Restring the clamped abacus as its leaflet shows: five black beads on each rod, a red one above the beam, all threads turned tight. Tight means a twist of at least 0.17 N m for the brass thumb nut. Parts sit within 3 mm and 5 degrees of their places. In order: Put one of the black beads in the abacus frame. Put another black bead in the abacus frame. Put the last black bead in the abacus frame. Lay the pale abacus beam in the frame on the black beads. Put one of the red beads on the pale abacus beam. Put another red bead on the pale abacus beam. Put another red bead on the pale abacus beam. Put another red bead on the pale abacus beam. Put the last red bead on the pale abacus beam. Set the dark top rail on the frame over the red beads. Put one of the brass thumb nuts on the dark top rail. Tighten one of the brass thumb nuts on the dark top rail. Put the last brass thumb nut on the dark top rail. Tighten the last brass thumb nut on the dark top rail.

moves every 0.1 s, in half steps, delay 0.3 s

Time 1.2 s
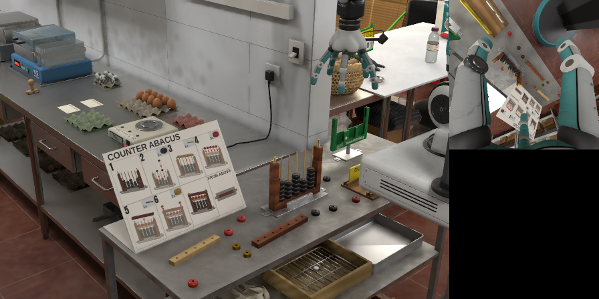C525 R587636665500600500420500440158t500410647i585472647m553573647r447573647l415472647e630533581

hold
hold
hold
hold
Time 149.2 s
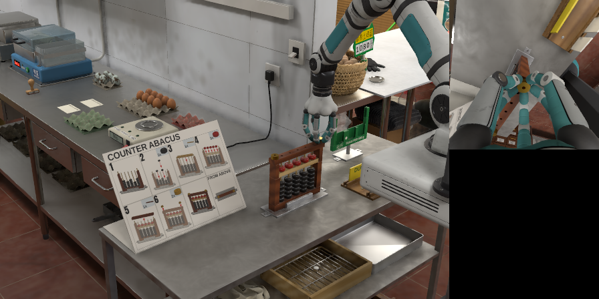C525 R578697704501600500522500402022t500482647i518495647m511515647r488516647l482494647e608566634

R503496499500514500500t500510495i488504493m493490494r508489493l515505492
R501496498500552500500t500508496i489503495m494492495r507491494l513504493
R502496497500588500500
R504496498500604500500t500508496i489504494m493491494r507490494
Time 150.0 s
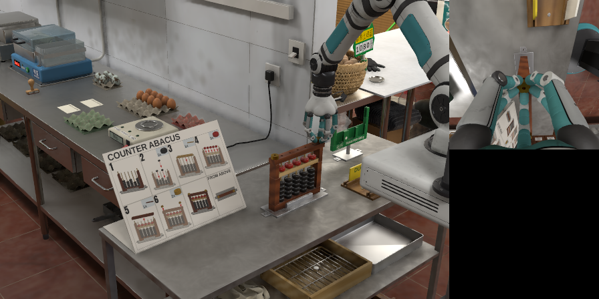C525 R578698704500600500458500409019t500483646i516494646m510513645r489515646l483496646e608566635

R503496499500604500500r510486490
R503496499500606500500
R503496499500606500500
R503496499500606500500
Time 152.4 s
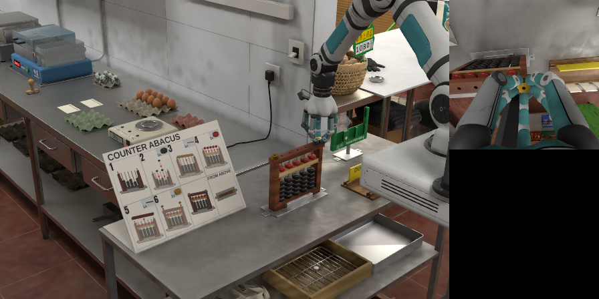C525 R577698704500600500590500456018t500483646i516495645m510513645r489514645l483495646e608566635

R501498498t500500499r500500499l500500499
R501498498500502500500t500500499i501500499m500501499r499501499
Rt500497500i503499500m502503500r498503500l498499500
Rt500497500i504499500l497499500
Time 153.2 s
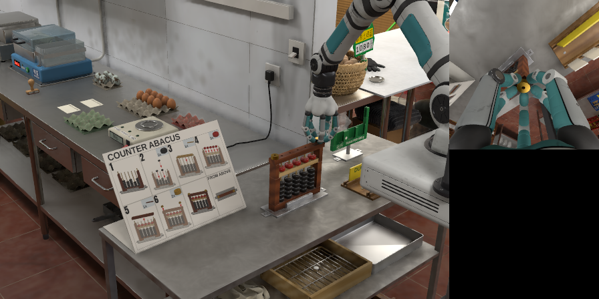C525 R578698704500600500556500417028t500478646i521493646m513516645r487518645l479494646e608566634

R501498498500394500500t500499501m501502501r499501501
R501498498500394500500
R501498498500394500500
R503498499500396500500r500501500
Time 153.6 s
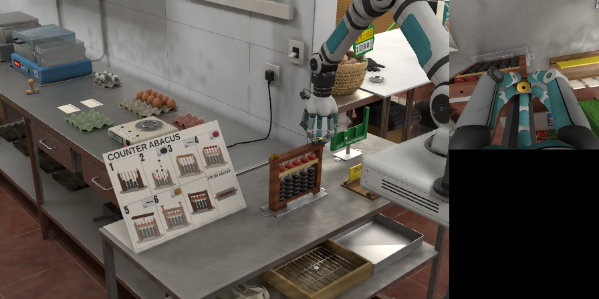C525 R578698704500600500595500467031t500477646i523493646m514518646r486519646l477493646e608566635

R503498499500396500500
R503498499500394500500
R501498498500394500500
R501498498499396502500
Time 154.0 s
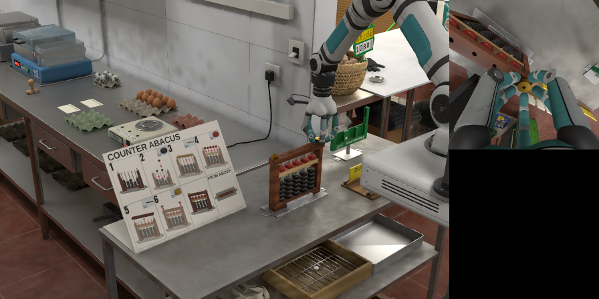C525 R578698704500600500590500544032t500476647i523493647m514519646r486519646l477493646e608566634

R501498498499396502500
R503498499500394500500
R503498499500394500500
R501498498500394500500
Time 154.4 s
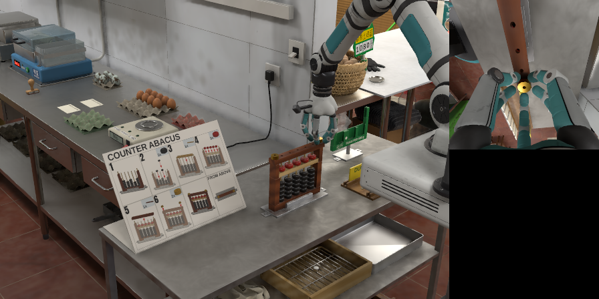C525 R578698704500600500532500595032t500476647i523493647m514519646r486520646l477493646e608566635

R501498498500394500500
R502498497500396500500
R501498498500396500500
R501498498500394500500
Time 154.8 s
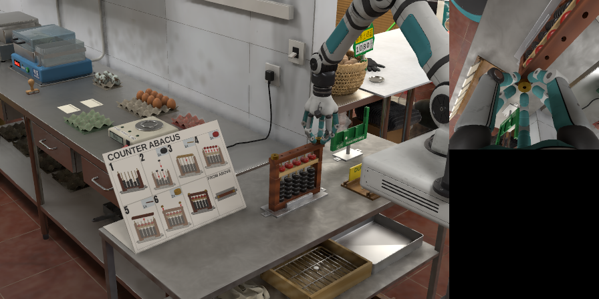C525 R578698704500600500455500589032t500476647i523493647m514519646r486520646l477493646e608566635

R501498498500394500500
R503498499500394500500
R503498499500396500500
R501498498500396500500
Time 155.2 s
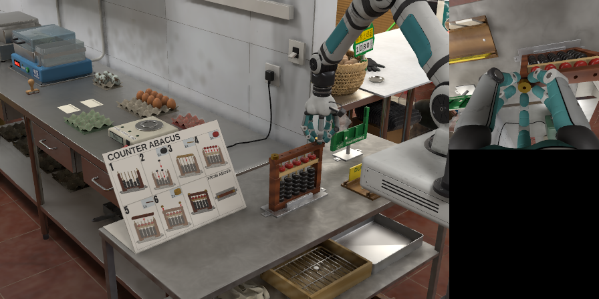C525 R578698704500600500405500531032t500476647i523493647m514519646r486520646l477493646e608566635

R502498497500394500500
R502498497500394500500
R503498499500396500500
R502498501500396500500
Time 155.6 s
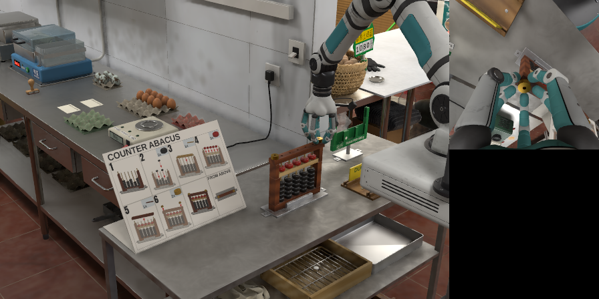C525 R578697704501600500411500455032t500476647i523493647m514519646r486520646l477493646e608566635

R501498498500394500500t500503500i498500500m499498500r501498500l502501500
R501498498499394502500t500506500i495501500m497496500r502496500l504501500
R501498498499408502500
R503498499502448501500t500505500i495502500m497496500r503496500l504501500
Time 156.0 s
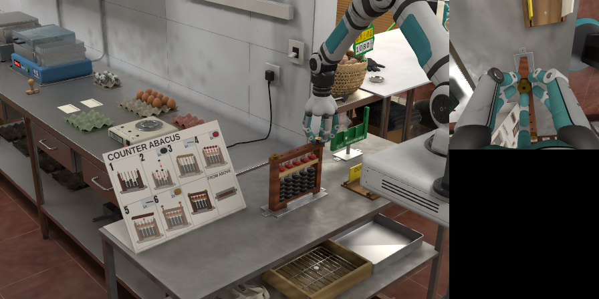C525 R578697704501600500469500405032t500476647i523493647m514519646r486520646l477493646e608566635

R502498497502482501500t500501500i496501500m497497500r503496500l504502500
R502498497500498500500t500505497i495502497m497496497r503496497l505502497
Rt500510494i489504493m493490493r507491493l511504493
Rt500514492i484505490m490486490r510487490l516506490
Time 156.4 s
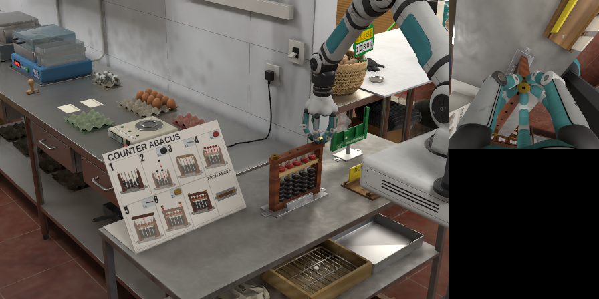C525 R578697704500600500522500402023t500481647i518494647m511516647r488516647l481494647e608566634

R501496498500512500500t500514492i485505490m490486490l516506490
R501496498500552500500t500511494i489503493m492489492r507490493l512504493
R501496498500588500500t500510495i491503495m493491494r505491495l511503494
R501496498500604500500i490504494m492490493r506489493l512503493
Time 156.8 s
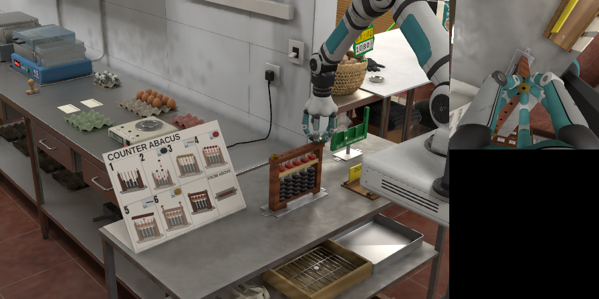C525 R578698704500600500521500402019t500482646i515495645m510514646r490514645l483494645e608566634

R503496499500606500500t500512494i488505493m491488492r507488492l514503492
R503496499500606500500t500514492i486505491m489487490r508486491l516504491
R503496499500606500500
R503496499500606500500r508485491
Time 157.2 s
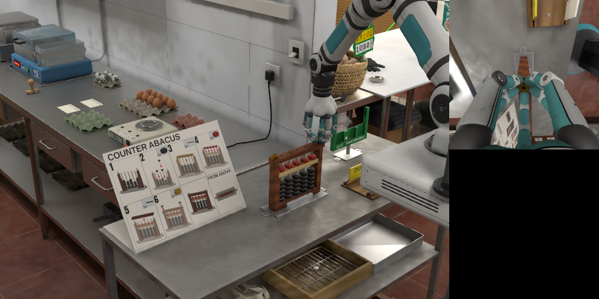C525 R578698704500600500458500409019t500482646i515495645m511514646r490515645l483495645e608566635

R503496499500604500500t500513493m490486490
R503496499500604500500
R503496499500606500500
R503496499500606500500
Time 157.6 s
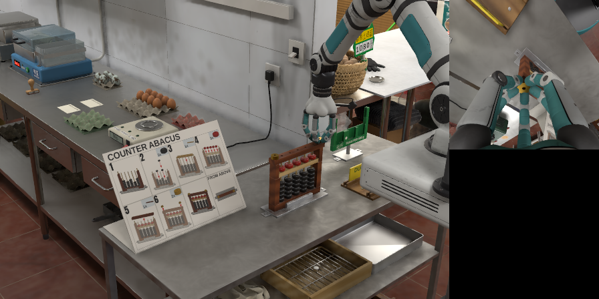C525 R578698704500600499406500466019t500483646i515495645m510514646r490515645l483495645e608566635

R503496499500606500500
R503496499500606500500
R504496501500604500500i487505492m489486490r507485491l516503491
R504496501500604500500
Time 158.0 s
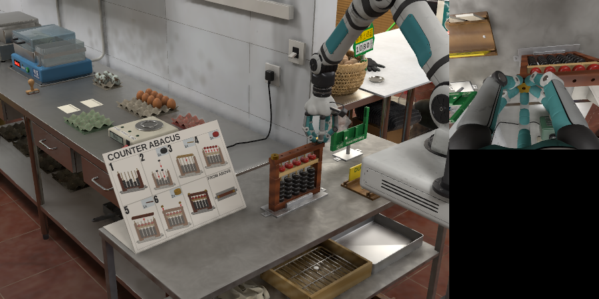C525 R577698704500600500409500542019t500483646i515495645m511514646r490515645l483495645e608566635

R504496501500606500500
R506496499500606500500
R506496499500606500500
R506496499500606500500
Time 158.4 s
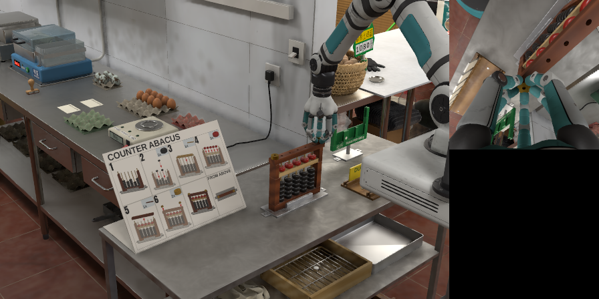C525 R577698704500600500466500594019t500483646i516495645m511514646r490514645l484494645e608566635

R504496498500604500500
R504496498500604500500
R504496498500606500500
R504496498500606500500
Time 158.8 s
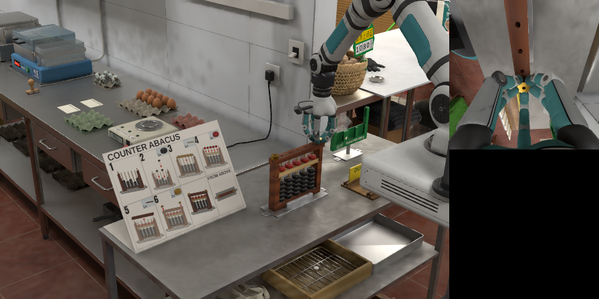C525 R577698704500600500543500590019t500482646i516495645m511514646r490514645l484494645e608566635

R504496498500606500500t500514492r506485491
R504496498500606500500
R504496498500604500500
R504496498500604500500
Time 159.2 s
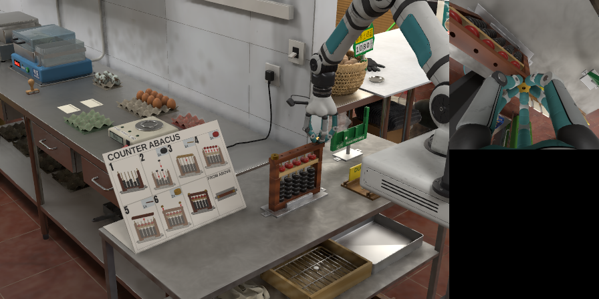C525 R577698704500600500594500533019t500482646i516495645m511514646r490514645l484494645e608566635

R504496498500606500500t500509495i491503495m493491493r505491494l510504494
R504496498500606500500t500502499i498500499m499498499r502498499l502501499
R502496497500592500500t500499500i500499500m501500500r500501500l500501500
R502496497500554500500i501500500m501501500l500500499
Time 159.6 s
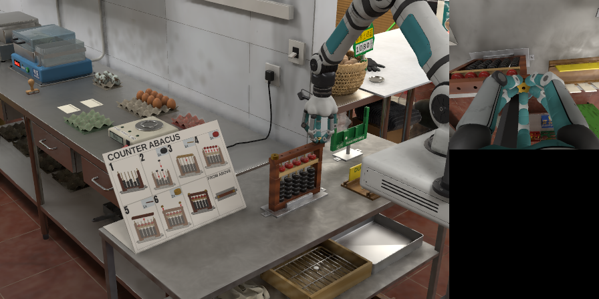C525 R578698704500600500590500457019t500482646i516495645m510514645r489513645l484493645e608566635

Rr499500500
Rt500500499i501501499r499501499l500499499
Rt500497499i504500500m502503500r497503500l497499500
Rt500497499i504499500l497499500
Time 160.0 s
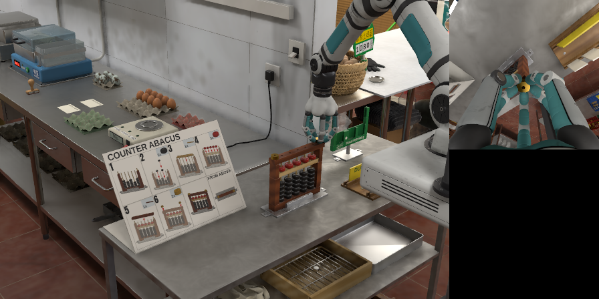C525 R578698704500600500555500417023t500480647i517494646m511515646r489515646l481493646e608566634

R501498498500498500500i502499500r499501500
R500498500500468500500t500498500i502499500m501502500r500501500
R502498501500426500500i502499501m501502501r500501501l499500501
R503498499500402500500r499502501l499501501
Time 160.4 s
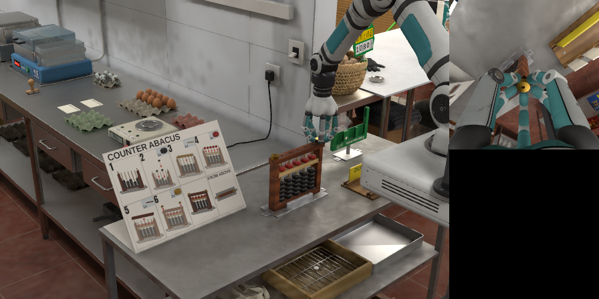C525 R578698704500600500556500417028t500477646i521494645m513517646r486518645l479492645e608566634

R502498497500396500500l499501501
R501496498500394500500
R501496498500394500500l499500500
R503496499500396500500
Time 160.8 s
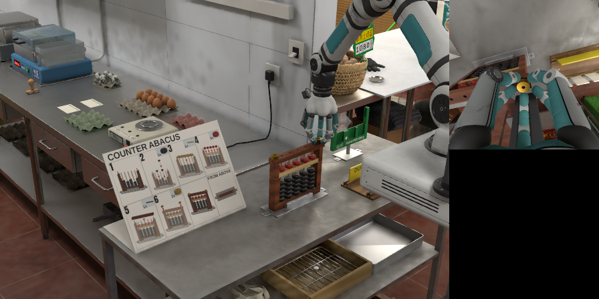C525 R578698704500600500591500459032t500476646i522493646m514519646r486519646l478492646e608566634

R503496499500396500500i501500500
R503496499500394500500
R501498498500394500500
R501498498500394500500
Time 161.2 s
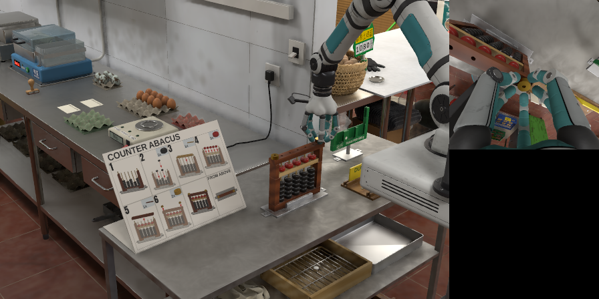C525 R578697704500600500594500535032t500476646i522493646m514519646r486519646l477493646e608566634

R501498498500394500500
R501498498500396500500
R503498499500396500500
R503498499500394500500
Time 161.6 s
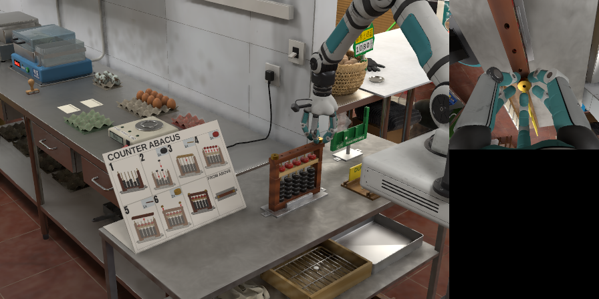C525 R578697704500600500540500592032t500476646i523493646m514519646r486519646l477492646e608566634

R501498498500394500500
R501498498500394500500
R501498498500394500500
R503498499500396500500
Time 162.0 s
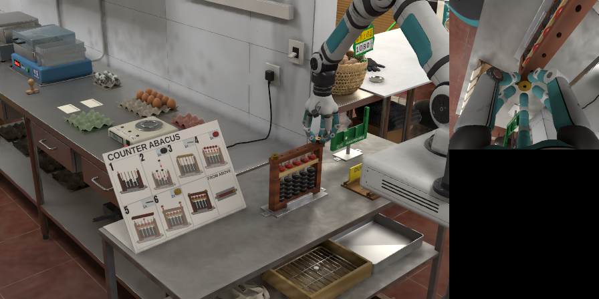C525 R578697704500600500464500593032t500476646i523493646m514519646r486519646l477492646e608566634

R503498499500396500500
R501498498500394500500
R501498498500394500500
R501498498500394500500
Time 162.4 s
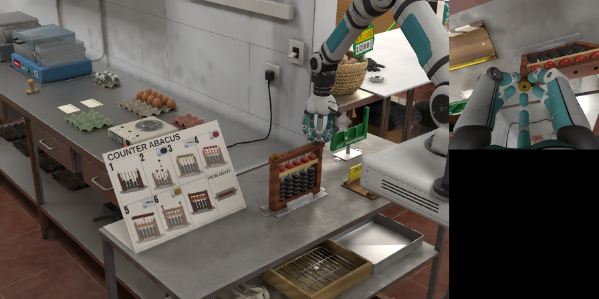C525 R578697704500600500408500540032t500476646i523493646m514519646r486519646l477492646e608566634

R502498497500394500500
R502498497500396500500
R503498499500396500500
R503498499500394500500
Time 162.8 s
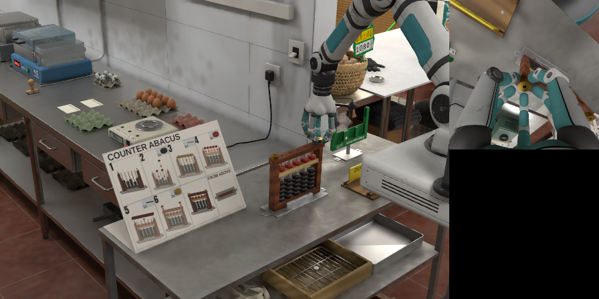C525 R578697704500600500407500463032t500476646i523493646m514519646r486519646l477492646e608566634

R501498498500394500500
R501498498502394501500
R501498498502396501500
R504500498500426500500t500503500i497501500m498497500r502497500l503501500
